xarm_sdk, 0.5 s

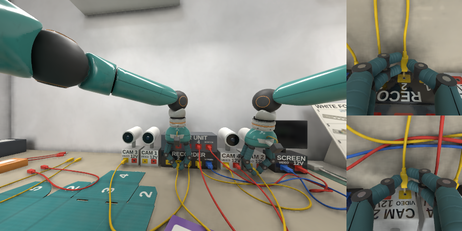R 624 -224 879, 21 1 -98, -3 100 1, 6, tips 0 -12 145, 12 11 146, -12 11 146. L 626 44 881, 13 0 -99, 1 100 0, 6, tips 0 12 145, 12 -11 146, -12 -11 146. Base. Head 7 0. Camera 195 11 1064, 99 12 0, 12 -99 0
right.set_servo_cartesian([624.5, -224.4, 878.8, 179.6, 12.2, -178.4])
right.set_gripper_position(41)
right.move_thumb(0.0, -11.8, 144.7)
right.move_index(11.5, 11.4, 145.9)
right.move_middle(-11.5, 11.3, 146.0)
left.set_servo_cartesian([625.9, 44.1, 881.3, 179.9, 7.6, 179.6])
left.set_gripper_position(41)
left.move_thumb(0.0, 12.0, 145.1)
left.move_index(11.5, -11.4, 145.7)
left.move_middle(-11.5, -11.1, 146.3)
base.move(0.0, 0.0, 0.0)
head.move(6.8, 0.1)

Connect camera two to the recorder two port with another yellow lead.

right.set_servo_cartesian([638.0, -224.6, 879.8, 179.6, 12.1, -178.3])
right.set_gripper_position(0)
right.move_thumb(0.0, 6.3, 135.7)
right.move_index(11.5, -4.8, 138.6)
right.move_middle(-11.5, -2.8, 140.0)
left.set_servo_cartesian([638.8, 43.2, 881.4, 179.9, 7.7, 179.6])
left.set_gripper_position(0)
left.move_thumb(0.0, -6.7, 136.1)
left.move_index(11.5, 6.3, 137.1)
left.move_middle(-11.5, 5.6, 139.3)
